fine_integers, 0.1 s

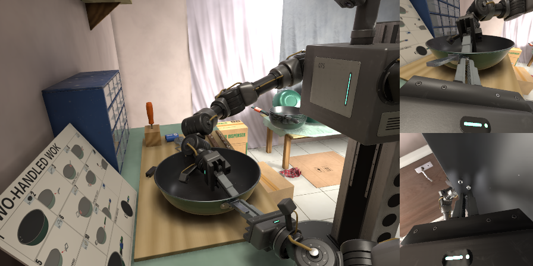R 537 218 87, -31 91 -29, -7 -33 -94, 7. L 526 247 75, 39 -92 1, -90 -38 -23, 7. Base. Camera 695 733 475, -14 -92 -36, -98 17 -5
53686,21803,8678,-18720,-1463,3505,684,52562,24730,7526,14111,-11999,16595,684,0,0,0

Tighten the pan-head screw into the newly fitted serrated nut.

53507,21904,8764,-18710,-1515,3548,4,52575,24749,7506,14153,-11997,16568,0,-1,0,3
